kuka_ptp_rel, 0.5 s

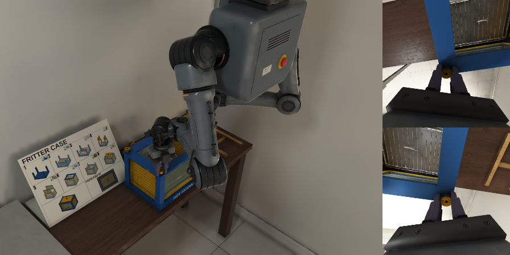R joints -20 12 -24 112 -60 -88 -113, 209 -102 215, 0 0 -100, 34 -94 0, 25. L joints -28 11 -31 116 62 -84 130, 210 178 216, 0 0 -100, -34 -94 0, 23. Torso joints 775. Base. Camera -546 985 1195, 50 -65 -57, -76 -65 7

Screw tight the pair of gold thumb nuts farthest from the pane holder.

R: PTP_REL {A1 -2.38, A2 3.00, A3 -4.43, A4 2.41, A5 25.90, A6 0.32, A7 37.24}
R: GRIP(14.9)
L: PTP_REL {A1 -3.37, A2 2.01, A3 4.48, A4 2.20, A5 -25.83, A6 -0.43, A7 -35.00}
L: GRIP(17.8)
